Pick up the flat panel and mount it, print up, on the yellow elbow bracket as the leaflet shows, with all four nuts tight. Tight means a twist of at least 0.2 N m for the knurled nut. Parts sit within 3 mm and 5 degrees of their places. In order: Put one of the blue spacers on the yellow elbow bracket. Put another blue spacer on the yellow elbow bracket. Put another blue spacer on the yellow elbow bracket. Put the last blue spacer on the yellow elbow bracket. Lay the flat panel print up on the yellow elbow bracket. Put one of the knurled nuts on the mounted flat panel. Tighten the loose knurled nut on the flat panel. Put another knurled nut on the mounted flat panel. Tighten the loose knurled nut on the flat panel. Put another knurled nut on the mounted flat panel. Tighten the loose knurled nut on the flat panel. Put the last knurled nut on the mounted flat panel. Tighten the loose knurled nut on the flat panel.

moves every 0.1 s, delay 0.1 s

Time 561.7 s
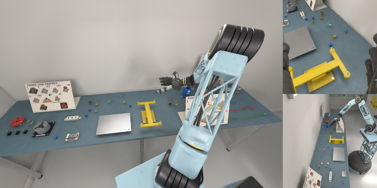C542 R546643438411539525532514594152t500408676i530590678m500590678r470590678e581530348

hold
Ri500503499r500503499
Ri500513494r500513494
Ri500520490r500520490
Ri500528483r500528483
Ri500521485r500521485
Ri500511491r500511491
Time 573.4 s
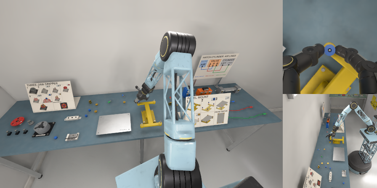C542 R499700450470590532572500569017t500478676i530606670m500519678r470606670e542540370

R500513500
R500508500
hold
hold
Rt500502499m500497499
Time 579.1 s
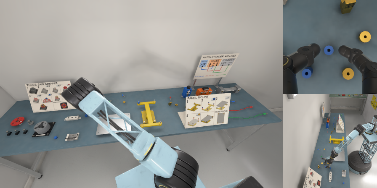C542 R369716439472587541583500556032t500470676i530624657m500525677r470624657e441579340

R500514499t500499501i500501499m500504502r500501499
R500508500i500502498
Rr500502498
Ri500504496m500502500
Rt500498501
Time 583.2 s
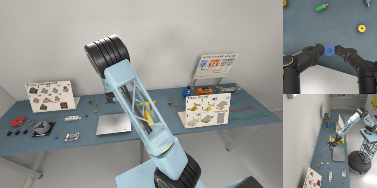C542 R441688438483588545593500536016t500478676i530603673m500518678r470604672e477537341

R566491500500504499500i500502499m500493498
R566492500500504500500t500503499i500504497m500495498
R565493501499504500500i500505496
R564494501499504500500t500503499i500505496r500503498
R562495501500504499500i500501499
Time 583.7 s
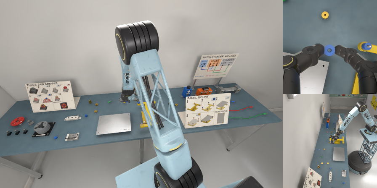C542 R478684438487588546596499529017t500478676i530606670m500518678r470603672e506526346

R562495501500505500500r500503498e539490503
R563496501500505500500
R569497503500506500500i500499500r500502499
R573499504500507501500m500493498r500501500e544496504
R568502505500508501500m500494498e540499505
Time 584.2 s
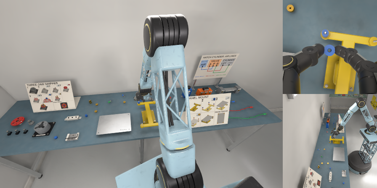C542 R510682439492587548598499519017t500478676i530606670m500518678r470607670e526522348

R565507507501509501500i500501500
R563511510501509501500
R547516513501506501500i500501500
R527519515501504500500
R512515511
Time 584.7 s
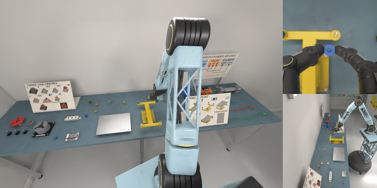C542 R537688444496587550600500508017t500478676i530607670m500518678r470607670e542525353

hold
R501500500i500499501
Ri500499500
hold
Rr500500499
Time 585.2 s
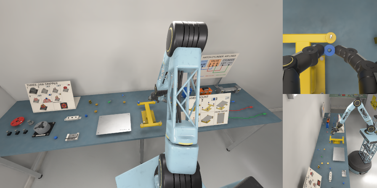C542 R539690446497587550600500507017t500478676i530606670m500518678r470607670e543528357

hold
R499500500
hold
hold
hold
R501501511
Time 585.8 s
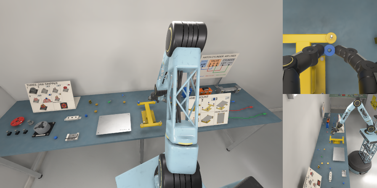C542 R539691446497587550600500507017t500478676i530606670m500518678r470607670e543528357

R502504522
R502509524
R501513517
R500514508i500501500
R500515502
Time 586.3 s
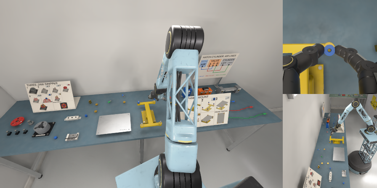C542 R539694455497587550600500507017t500478676i530606670m500518678r470607670e544534364

R500514500
R500514499
R500514500
R500514500
R500509500
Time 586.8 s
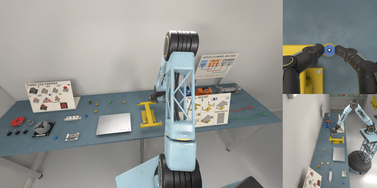C542 R540702455497587550600500507017t500478676i530607670m500518678r470607670e543539369

hold
hold
hold
R500500500t500502499m500496498
Rt500501500m500499500
Rt500499500m500501500
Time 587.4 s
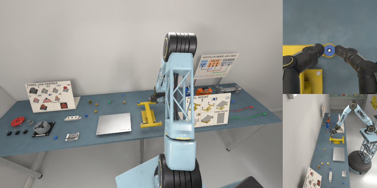C542 R539704455497587550600500507018t500477676i530607670m500518678r470607670e543540370

hold
Rt500499500m500501500
Rt500499500
Rt500497500m500503500
Rt500493500i500506496m500507500r500506497
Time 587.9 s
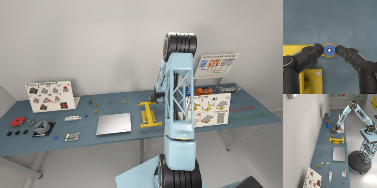C542 R539704455497587550600500507021t500476676i530607670m500520679r470607670e543540370

Rt500490500i500511492m500510500r500511493
Rt500493500i500513490r500512492
Ri500511492r500510492
Rt500499500i500507494r500507494
Ri500504497r500505496
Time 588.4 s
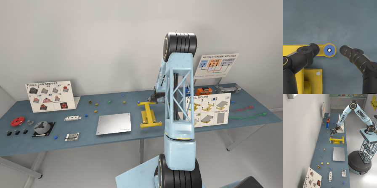C542 R539704455497587550600500507040t500467676i530623659m500530679r470621660e543540369

hold
R500497500i500501499
R502484500
R507469499500501499500
R519456497500504496500i500504497
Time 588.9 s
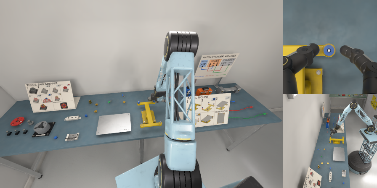C542 R540700455497586550600500507040t500467676i530622660m500530679r470625657e544538368

R528451496499506494500
R532456497499508492500i500503497
R533465497500508491500
R531471497500508491500
R528475497500508492500
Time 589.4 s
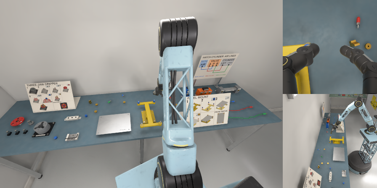C542 R555678453512586550599488496040t500467676i530625657m500530679r470624657e534525353

R524480496500509492500
R520483497500509492500e457503494
R518483497501508492500e459504494
R521482497501508492500e460506495
R523482495502510491500e457509496
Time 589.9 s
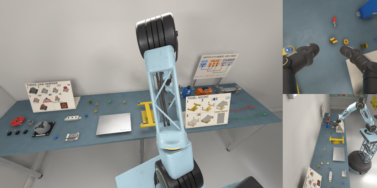C542 R568667451531583547595476480040t500467676i530625657m500530679r470624657e513524347

R521483495502511492500e458511497
R515489496502508494500e468509498
R507495498e483506500
hold
hold
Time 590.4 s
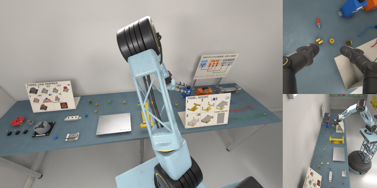C542 R574662449541579545590470470040t500467676i530625657m500530679r470624657e503527346

R499500500
R498500500 B500500499
R498500500 B500500497
R497500500 B501500495
R497500500500499500500 B501500492
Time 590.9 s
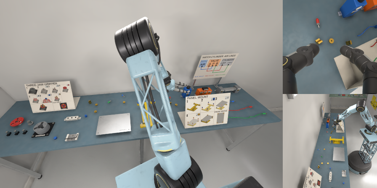C542 R573662449542579545590469470040t500467676i530625657m500530679r470624657e502527346

R495500500 B502500490
R493500499500498500500 B502500488
R490500499 B502500487
R487500499500498500500 B502500485
R485499499500497500500 B503500484
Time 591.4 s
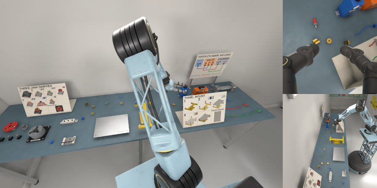C542 R569662449541579547591469473040t500467676i530625657m500530679r470624657e500527345

R483500500500497500500 B503500482
R481500499500497500500 B503500480
R480500498500497500500 B503500479
R479500498500496500500 B503500478
R476500499500496500500 B504500477
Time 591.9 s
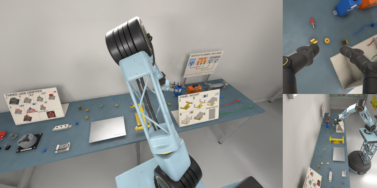C542 R559662448538579549593469478040t500467676i530625657m500530679r470624657e495526341

R475500498500496500500 B504500476
R473500498500496500500 B504500476
R472500497500495500500 B504500475
R472500496500495500500 B504500475
R472500496500495500500 B504500474
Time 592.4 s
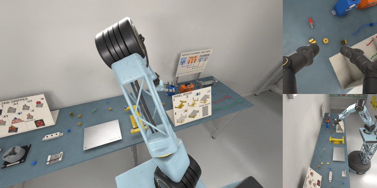C542 R545662447534578552594469486040t500467676i530625657m500530679r470624657e489526335

R471500495500495500500 B504500474
R471500495500495501500 B504500475
R471500495500495501500 B504500476
R471500494500495500500 B504500476
R471500493499495500500 B504500476
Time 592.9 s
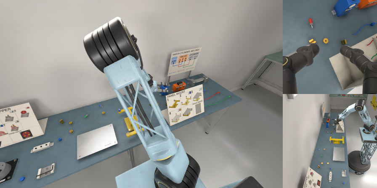C542 R529662444529579555595469494040t500467676i530625657m500530679r470624657e484525329

R472500493499495500500 B503500477
R474500493500496500500 B503500479
R474500493500496500500 B503500480
R474500493500496500500 B503500481
R478500494500496500500 B503500483
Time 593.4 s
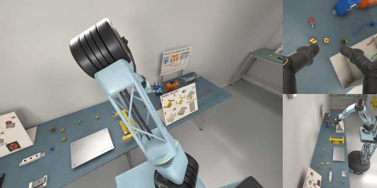C542 R517662441525579556595469501040t500467676i530625657m500530679r470624657e480525323

R480500493500496500500 B503500485
R480500493500496500500 B502500486
R481500494500497500500 B502500488
R484500495500497500500 B501500490
R486500496500497500500 B501500492
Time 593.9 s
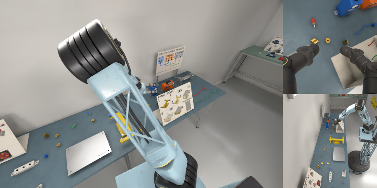C542 R506662438521579558595469507040t500467676i530625657m500530679r470624657e476525318

R488500496 B501500493
R491500497500499500500
R492501498500499500500 B500500498
R493500498500498500500
R495499498
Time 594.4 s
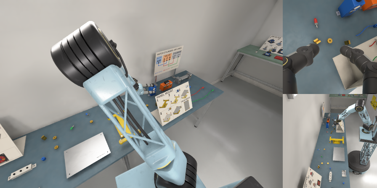C542 R500662436519579559594469510040t500467676i530625657m500530679r470624657e475525315

R497500499
hold
hold
hold
R509499512499502502500
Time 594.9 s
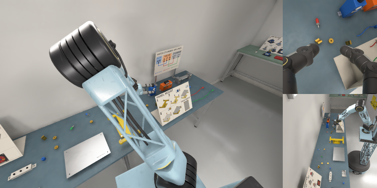C542 R499662436519579559594469511040t500467676i530625657m500530679r470624657e474525315

R518498524498504504500
R525498532497505504500e529497533
R525498531496505504500e526499531
R523499528496505505500e525501530
R526500530496505505500e524503531
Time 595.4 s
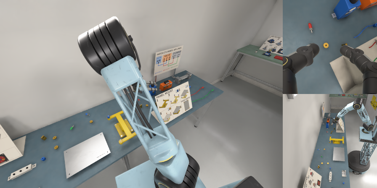C542 R510661450518583553597476504040t500467676i530625657m500530679r470624657e487525330

R531503533496505505500e522507534
R533504534495505505500e520511535
R536508535494505505500e516517538
R540511537494505505500e514523542
R544515537493505505500e519526545
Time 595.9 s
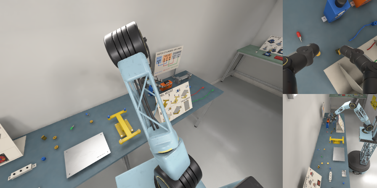C542 R527665467516589543599484497040t500467676i530625657m500530679r470624657e495532349

R545518535493505505500e527527546
R548520533493505505500e532528546
R550523532492505505500e535532546
R553525530492505506500e537536545
R555526528492506506500e539540543
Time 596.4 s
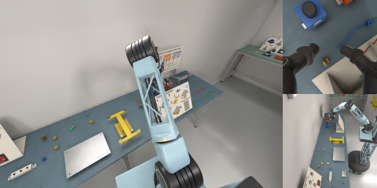C542 R552676484511596528599492490040t500467676i530625657m500530679r470624657e510549373

R557525524492508506500e541542540
R557525521491509506500e544545537
R557526519491509505500
R558528517491510505500
R555530515492510505500
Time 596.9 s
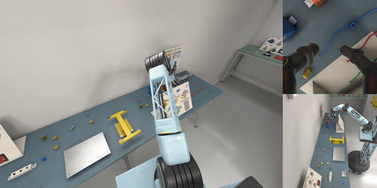C542 R578688494505599511597498477040t500467676i530625657m500530679r470624657e527568389

R549533513493509504500
R540535510495507503500
R526534507497505502500
R514528503
R505515501500501500500
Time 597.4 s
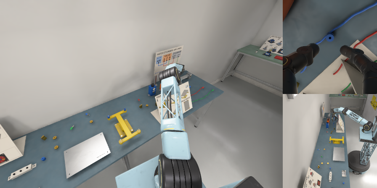C542 R598705499500600500593500464040t500467676i530625657m500530679r470624657e550597400

hold
hold
hold
R498511499t500503500m500497500
R496522498t500503499i500499501m500495498
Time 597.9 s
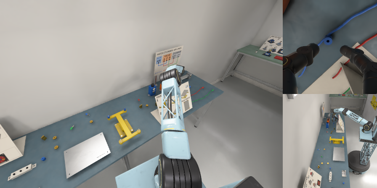C542 R599708499500600500593500464040t500467676i530625657m500530679r470624657e552600401

R496529498t500508498i500495504m500488496r500497502
R498526499t500501500i500500501m500499500r500500499
R500520499t500504499i500499501m500495499r500499500
R500515500t500499501i500503498m500505502r500503498
R499508500
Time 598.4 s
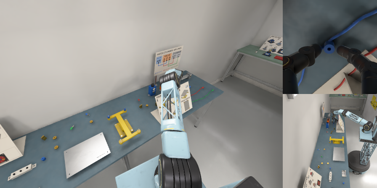C542 R598721498500600500593500464027t500472675i530624658m500523677r470624657e552608402

Rm500504501
hold
R500500500
hold
R500501500
R500503500
Rt500499500
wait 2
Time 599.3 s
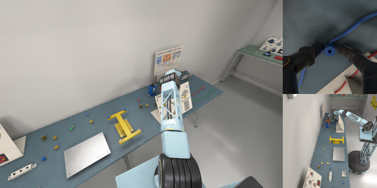C542 R598722499500600500593500464032t500471676i530625657m500527678r470624658e552608402

R500501500t500503500m500497500
R500500500t500507500m500494500
R500499500t500510500m500490500
Rt500502499m500497499
Rt500505499i500497503m500492498r500498502
Rt500507498i500492507m500489496r500493506
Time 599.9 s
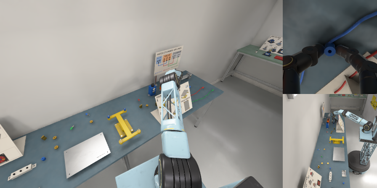C542 R598722499500600500593500464020t500477675i530625657m500521678r470624658e552608402

Rt500507498i500492507r500490508
R500498500t500507498i500491507r500491507
R500490500i500491507m500490497r500492506
R500480500i500493505r500492505
R500474500i500494504r500492505
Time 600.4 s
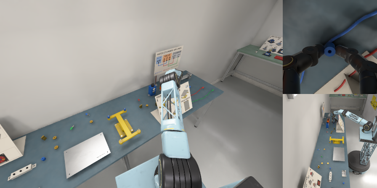C542 R598719498500600500593500464017t500478675i530612667m500519677r470612667e552607402

R500476499i500497502r500493504
R500485500i500496502r500493504
R500494500
Ri500496502r500495503
Ri500495503r500496502
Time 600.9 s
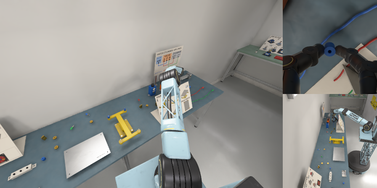C542 R598711499500600500593500464017t500478675i530605671m500519677r470601674e551601401

Ri500494503
hold
R495493498500498500500r500498500
R487481494500494501500i500497501
R471471489500487501500i500497501r500497501
